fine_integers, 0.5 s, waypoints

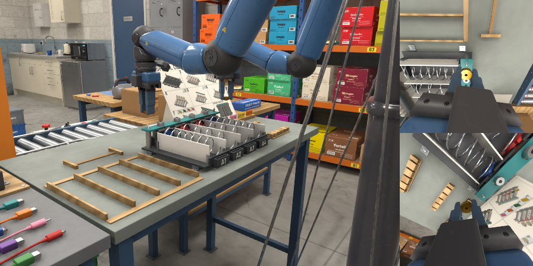R 487 -277 997, 0 -1 -100, 72 69 -1, 25. L 569 111 999, 0 0 -100, 96 -30 0, 24. Base. Camera -141 920 1219, 51 -82 -27, -85 -53 1
48746,-27702,99680,-12267,-28898,107,2519,56942,11100,99889,25268,18634,-83,2397,0,0,0

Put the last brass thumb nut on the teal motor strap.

52453,-24717,99908,-7524,-30490,2,15,56939,11115,99900,25268,18628,-91,45,3,6,1
